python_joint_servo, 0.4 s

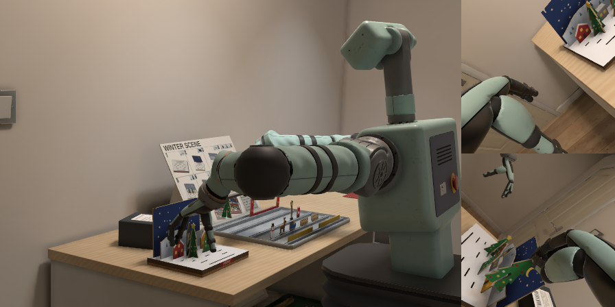R joints 68 60 -56 98 127 -41 -37, 547 -77 173, 20 40 -89, 19 88 44, 0, tips 18 53 96, 19 63 106, 4 61 105. L joints 19 94 -17 140 74 -74 86, 403 310 124, -1 0 -100, -100 0 1, 81, tips 13 10 103, 18 -89 104, 3 -90 105. Torso joints 215. Base. Camera -370 1470 508, 51 -85 -13, -86 -51 4
right.servo_j([1.195, 1.054, -0.974, 1.715, 2.217, -0.717, -0.638])
right.gripper.move(0.000)
right.move_thumb(0.018, 0.053, 0.096)
right.move_index(0.019, 0.063, 0.106)
right.move_middle(0.004, 0.061, 0.105)
left.servo_j([0.335, 1.644, -0.297, 2.445, 1.291, -1.300, 1.508])
left.gripper.move(0.081)
left.move_thumb(0.013, 0.010, 0.103)
left.move_index(0.018, -0.089, 0.104)
left.move_middle(0.003, -0.090, 0.105)
torso.move(0.215)
base.move(0.000, 0.000, 0.000)

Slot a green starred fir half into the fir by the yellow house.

right.servo_j([1.315, 0.807, -0.977, 1.509, 2.321, -0.923, -0.725])
right.move_thumb(0.018, 0.053, 0.095)
right.move_index(0.018, 0.061, 0.106)
left.servo_j([0.333, 1.650, -0.292, 2.448, 1.293, -1.297, 1.510])
